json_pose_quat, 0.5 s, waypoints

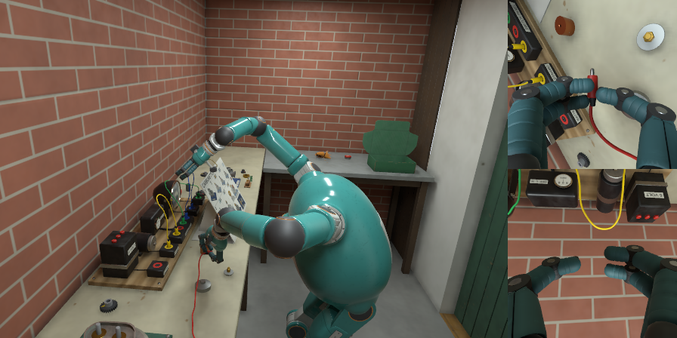R 594 -2 328, 74 7 -67, -11 99 -2, 26, tips 0 -22 130, 12 21 131, -12 21 131. L 443 172 100, 35 -45 -82, -62 54 -57, 4, tips 0 13 130, 12 -6 129, -12 -10 131. Base. Camera 232 1186 752, 6 -95 -31, -100 -7 4
{"right": {"position": [0.594, -0.002, 0.328], "rotation": [0.407, -0.053, 0.912, 0.015], "gripper": 0.026, "thumb": [0.000, -0.022, 0.130], "index": [0.012, 0.021, 0.131], "middle": [-0.012, 0.021, 0.131]}, "left": {"position": [0.443, 0.172, 0.100], "rotation": [0.075, -0.380, 0.875, -0.291], "gripper": 0.004, "thumb": [0.000, 0.013, 0.130], "index": [0.012, -0.006, 0.129], "middle": [-0.012, -0.010, 0.131]}, "base": [0.000, 0.000, 0.000]}

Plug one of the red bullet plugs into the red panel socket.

{"right": {"gripper": 0.025, "index": [0.012, 0.020, 0.131], "middle": [-0.012, 0.022, 0.130]}, "left": {"position": [0.488, 0.117, 0.131], "rotation": [0.170, -0.222, 0.918, -0.281], "gripper": 0.000, "thumb": [0.000, 0.010, 0.128], "index": [0.012, -0.007, 0.130], "middle": [-0.012, -0.007, 0.129]}}
